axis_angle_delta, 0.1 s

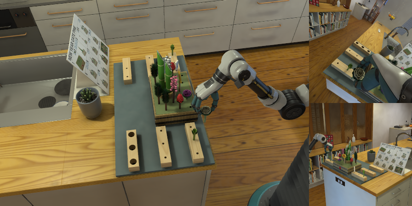R 595 -154 195, -2 14 -99, 98 19 1, 39, tips 15 19 125, 24 74 126, 6 73 125, -10 42 59, -22 41 53. Base. Camera 773 577 1054, 3 -67 -74, -100 2 -6

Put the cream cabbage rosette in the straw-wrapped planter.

position: -0.4 -4.3 1.3; rotation: -0.03 0.04 -1.00 10.0; gripper: 2.5; thumb: 0.1 0.5 -0.1; index: 0.0 -0.3 -0.1; middle: 0.0 -0.1 -0.1; ring: 0.0 0.0 0.0; little: 0.0 0.0 0.0
base: 0.0 0.0 0.0
